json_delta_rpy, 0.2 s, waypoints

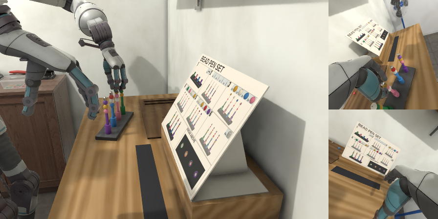R 488 -348 288, 0 0 -100, 100 0 0, 119, tips 21 -14 152, 30 130 154, 6 130 155. L 488 210 175, -2 0 -100, -73 68 2, 21, tips 21 -37 153, 34 -79 154, 9 -79 155. Base. Camera 720 -845 482, -1 93 -37, 100 1 -1

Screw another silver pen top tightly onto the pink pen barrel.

{"right": {"position": {"x": 0.1, "y": 0.3, "z": -0.6}, "rotation": {"roll": 0.2, "pitch": -0.2, "yaw": 0.0}, "thumb": {"thumb_x": 0.0, "thumb_y": 0.1, "thumb_z": 0.0}, "index": {"index_x": 0.0, "index_y": -0.1, "index_z": 0.0}}, "left": {"position": {"x": 0.0, "y": -2.0, "z": 0.0}, "rotation": {"roll": 0.1, "pitch": -1.0, "yaw": 16.4}, "thumb": {"thumb_x": 0.0, "thumb_y": -0.1, "thumb_z": 0.0}, "index": {"index_x": -0.3, "index_y": -0.3, "index_z": 0.3}, "middle": {"middle_x": 0.0, "middle_y": -0.3, "middle_z": -0.1}}, "base": {"forward": -0.4, "left": 0.5, "turn_left": 0.0}}
